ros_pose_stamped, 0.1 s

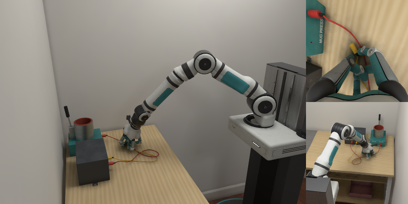R 699 -300 14, 33 -34 -88, -61 63 -48, 39, tips 0 28 100, 15 -5 147, 16 22 108, -16 21 108, -15 -5 146. Base. Camera 906 969 773, -26 -89 -37, -96 28 -1
pose: {position: {x: 0.6993, y: -0.3005, z: 0.0144}, orientation: {x: -0.362, y: 0.899, z: -0.228, w: 0.092}}
gripper: {position: 0.0386}
thumb: {thumb_x: 0.0000, thumb_y: 0.0283, thumb_z: 0.1001}
index: {index_x: 0.0150, index_y: -0.0050, index_z: 0.1466}
middle: {middle_x: 0.0161, middle_y: 0.0216, middle_z: 0.1084}
ring: {ring_x: -0.0160, ring_y: 0.0214, ring_z: 0.1083}
little: {little_x: -0.0154, little_y: -0.0052, little_z: 0.1464}
base: {forward: 0.0000, left: 0.0000, turn_left: 0.000}

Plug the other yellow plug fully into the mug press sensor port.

pose: {position: {x: 0.6984, y: -0.3024, z: 0.0142}, orientation: {x: -0.362, y: 0.899, z: -0.228, w: 0.092}}
gripper: {position: 0.0385}
thumb: {thumb_x: 0.0000, thumb_y: 0.0279, thumb_z: 0.0995}
index: {index_x: 0.0154, index_y: -0.0053, index_z: 0.1474}
middle: {middle_x: 0.0160, middle_y: 0.0219, middle_z: 0.1088}
ring: {ring_x: -0.0160, ring_y: 0.0216, ring_z: 0.1088}
little: {little_x: -0.0150, little_y: -0.0053, little_z: 0.1470}
